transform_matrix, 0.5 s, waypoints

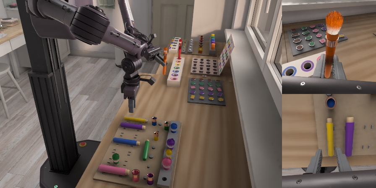R 376 -144 77, -1 0 -100, 4 -100 0, 30. L 457 276 119, 79 -43 -44, -48 -88 0, 14. Base. Camera 626 -1067 692, -19 85 -50, 98 22 0
right matrix: 0.999 0.038 -0.007 0.376 0.038 -0.999 0.001 -0.144 -0.007 -0.002 -1.000 0.077; gripper: 0.030
left matrix: 0.387 -0.476 0.790 0.457 -0.206 -0.880 -0.429 0.276 0.899 0.004 -0.439 0.119; gripper: 0.014
base: 0.000 0.000 0.000

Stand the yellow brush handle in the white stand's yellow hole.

right matrix: 1.000 -0.006 -0.008 0.375 -0.006 -1.000 0.003 -0.150 -0.008 -0.003 -1.000 0.058
left matrix: 0.422 -0.195 0.885 0.502 -0.087 -0.981 -0.175 0.464 0.902 -0.003 -0.431 0.120; gripper: 0.000
